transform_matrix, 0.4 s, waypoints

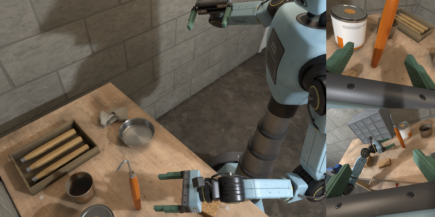R 323 -76 451, 26 91 -33, 89 -36 -28, 110. L 453 371 136, 96 -5 -28, -6 -100 0, 91. Camera 423 739 873, 4 -70 -71, -100 -5 0
right matrix: 0.373 0.891 0.259 0.323 0.226 -0.358 0.906 -0.076 0.900 -0.279 -0.335 0.451; gripper: 0.110
left matrix: 0.283 -0.056 0.958 0.453 -0.015 -0.998 -0.054 0.371 0.959 0.001 -0.283 0.136; gripper: 0.091

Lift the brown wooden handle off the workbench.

left matrix: 0.283 -0.055 0.957 0.501 -0.014 -0.998 -0.053 0.366 0.959 0.002 -0.284 0.117; gripper: 0.058
